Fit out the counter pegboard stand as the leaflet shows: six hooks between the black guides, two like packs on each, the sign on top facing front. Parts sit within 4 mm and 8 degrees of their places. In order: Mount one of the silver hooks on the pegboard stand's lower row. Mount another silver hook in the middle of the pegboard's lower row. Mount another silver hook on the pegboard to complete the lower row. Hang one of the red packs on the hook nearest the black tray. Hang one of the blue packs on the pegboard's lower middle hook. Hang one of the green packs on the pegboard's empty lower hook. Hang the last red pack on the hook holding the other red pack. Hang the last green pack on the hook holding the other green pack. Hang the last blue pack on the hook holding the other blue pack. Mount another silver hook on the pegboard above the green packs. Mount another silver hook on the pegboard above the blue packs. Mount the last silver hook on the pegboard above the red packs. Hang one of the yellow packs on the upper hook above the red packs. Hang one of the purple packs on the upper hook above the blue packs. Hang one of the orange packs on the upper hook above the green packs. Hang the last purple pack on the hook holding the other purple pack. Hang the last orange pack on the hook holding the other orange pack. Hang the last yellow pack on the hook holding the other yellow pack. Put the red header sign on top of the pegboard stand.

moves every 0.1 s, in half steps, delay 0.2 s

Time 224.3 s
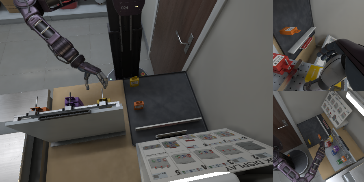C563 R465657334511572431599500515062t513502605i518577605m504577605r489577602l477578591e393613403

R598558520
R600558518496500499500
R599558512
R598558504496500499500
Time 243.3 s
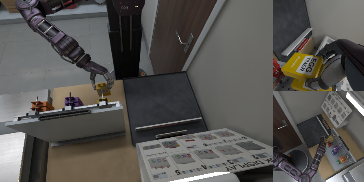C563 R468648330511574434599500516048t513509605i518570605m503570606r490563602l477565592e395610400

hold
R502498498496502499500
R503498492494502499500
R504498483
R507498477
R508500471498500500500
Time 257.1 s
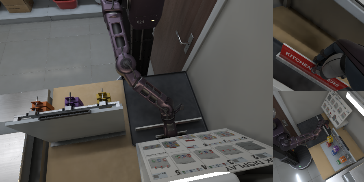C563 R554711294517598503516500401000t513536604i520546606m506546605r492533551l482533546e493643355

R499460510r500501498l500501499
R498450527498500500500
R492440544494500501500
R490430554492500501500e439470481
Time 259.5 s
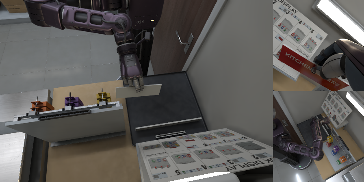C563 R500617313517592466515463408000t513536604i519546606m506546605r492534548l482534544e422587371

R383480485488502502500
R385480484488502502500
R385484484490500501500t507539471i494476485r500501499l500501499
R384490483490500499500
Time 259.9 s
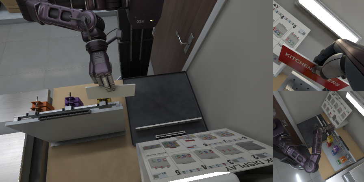C563 R476613310517589458515456412000t513536604i519546606m506546605r492534548l482534544e408597386

R386498480
R392508479496502501500
R408510481
R431512486498500500500i494477486m498478485r499501499
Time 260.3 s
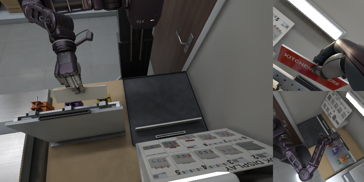C563 R453611306517587453515451414000t512535604i520545605m506546605r492535547l482535543e402605398

R460508492
R483504496
hold
hold
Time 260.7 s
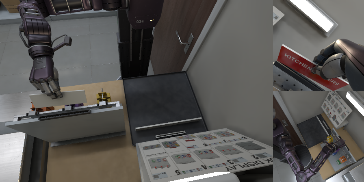C563 R440613303517586452515450415000t512535604i520545605m505546605r491536547l482535543e401607401

R504498501
R504500499
R507504491498502498500
R510510484498504498500
R511512480497506496500
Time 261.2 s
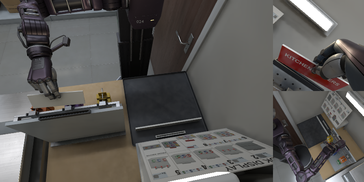C563 R440613303517586452514450415000t512535604i520545605m505546605r491536547l482535543e401607401

R511512480497506496500
R506512487
R505512495
R502510500
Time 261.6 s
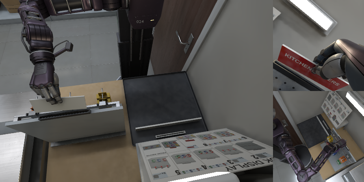C563 R442615299517585450511448415000t512535604i520545605m505546605r491536547l482535543e402606399

R502508502
R502504502
R504502501
R504502501502500500500
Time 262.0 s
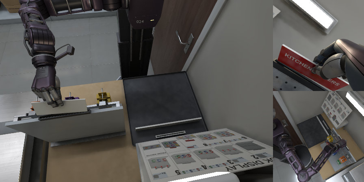C563 R442618299517585450510448415000t512535604i520545605m505546605r491536547l482535543e402607398

R502502502504500501500
R502500500510500503500
R503498495517500504500
R506496489525500504500
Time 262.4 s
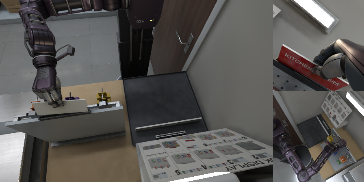C563 R442619299517586451510449414000t512535604i520545605m505546605r491536547l482535543e402606398

R508496485529500506500
R507496481533500505500e524462456
R507498481533500505500
R508498483531502506500
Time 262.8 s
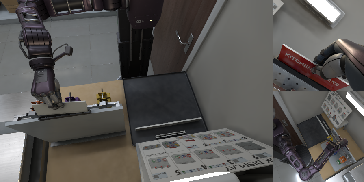C563 R442619297514593467512466407000t512535604i520545605m505545605r491536547l482535543e405601390

R508500485529500504500
R504502489520500497500
R501506494511500492500
R498508500505500491500
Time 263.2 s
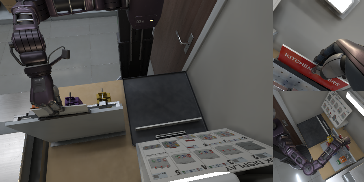C563 R443619294512598488512486402000t512535604i520545605m505546605r491536547l482535543e411595382

R496510503503500492500
R498510502501500494500
R500508500
R502504502
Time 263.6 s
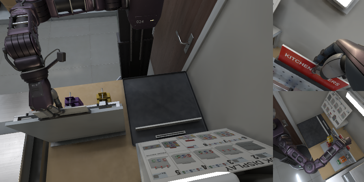C563 R442621293518598492511489401000t512535604i520545605m505546605r491536547l482535543e411596382

R502504502
Rt508539472i494476485
R502500502
hold
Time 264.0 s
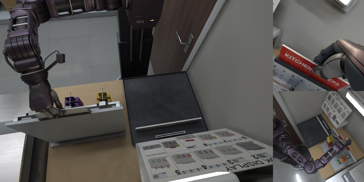C563 R442622293519598492511489401000t512535604i520545605m505546605r491536547l482535543e411596382

hold
Rt503523489i497487494m499488493
Rt499500500i499500500m500499500
Rt500498500i500502500m500502500
Rt500497500i499504500m498504500
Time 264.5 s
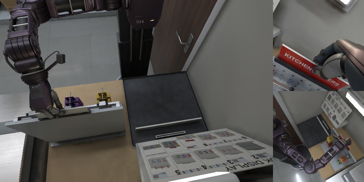C563 R442622293519598492511489401000t513534604i521545605m507545605r491536547l482535543e411596382

Rt500491499i500509499m499510499r500500501l500500501
Rt500490500i499510500m499510500r500498505l501498502
Rt500493500i499506500m500505500r500499504l500498504
Rr501498504l500499503
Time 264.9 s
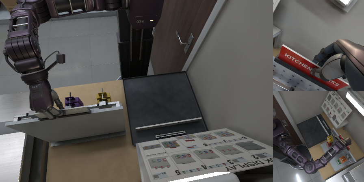C563 R443622293519598492511489401010t513528604i520551605m505552605r491536547l482535543e411596382

Rr500500504l500500502
Rr500500504l500501503
Rt500501500
Rr500500502l500500501
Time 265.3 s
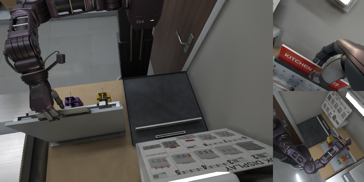C563 R442622293519598492511489401019t512523604i520555605m505555605r492534553l482533547e411596382

Rl501500501
R502496502
R502484502
R503468504l500499501
R504458514496500499500
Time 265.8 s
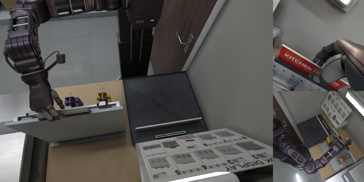C563 R442622293519598492511489401018t513524604i520555605m505555605r492534555l482534549e411596382

R506456529490500497500
R508466557481500497500
R510476581473500496500t500493500i500506500m500506500
R512486599467500495500t500481500i500518500m500518500
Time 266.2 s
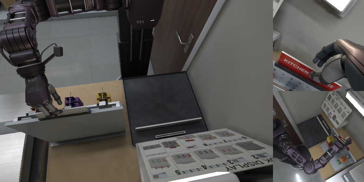C563 R443614296520597487511485402018t513524604i520555605m505555605r492534556l482533550e408597386

R516492607465500493500t500471500i500529500m500529500
R517498603467500493500t500471499i500526500m500529501
R516500593469498494500m500519500e481574592
R512502571477498495500i500507498
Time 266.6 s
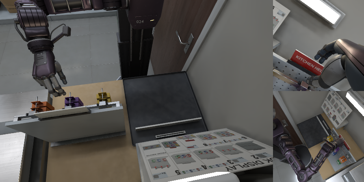C563 R445611314523591465510463408061t512503605i520577606m505576606r492534556l482533550e400609405

R511502547483498496500i500503499
R507502523
R505502507498500498500
hold
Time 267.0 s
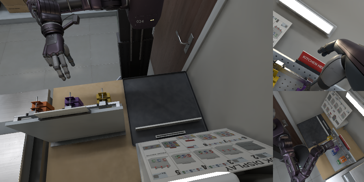C563 R447611326525584453509449414081t512490603i520588604m505590605r492534556l482533550e399617415

hold
hold
hold
hold
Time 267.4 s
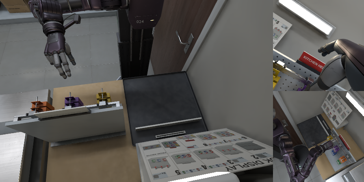C563 R447612327526584452509448415081t512489603i520589604m505590605r492534556l482533550e399618416

R504500497
hold
hold
hold
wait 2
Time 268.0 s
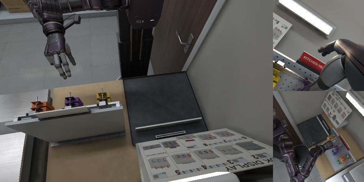C563 R447612327526584452509448415081t512489603i520589604m505590605r492534556l482533550e399618416

hold
hold
hold
hold
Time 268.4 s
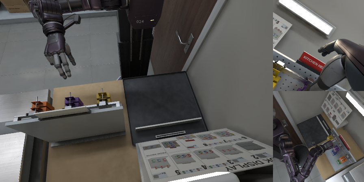C563 R447612327526584452509448415081t512489603i520589604m505590605r492534556l482533550e399618416

hold
hold
hold
hold
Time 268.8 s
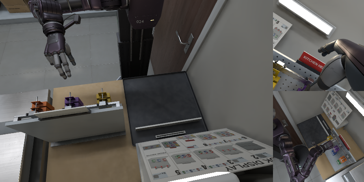C563 R447612327526584452509448415081t512489603i520589604m505590605r492534556l482533550e399618416

done
